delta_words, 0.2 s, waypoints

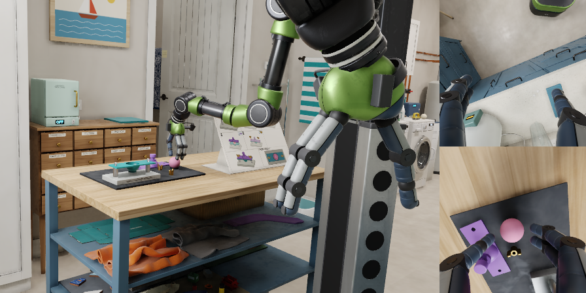R -166 351 1786, 0 100 0, 57 0 -82, 58, tips 0 -38 145, 12 36 147, -12 37 147. L 149 125 455, 0 100 0, 97 0 24, 126, tips 0 75 145, 12 -74 147, -12 -74 147. Base. Camera 420, 1 17 99, 100 -6 0

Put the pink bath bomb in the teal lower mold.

R down 22 away 1 tipaway 0 close 1t500500500i500500500m500500500 L right 0 tipaway 0 B500500500
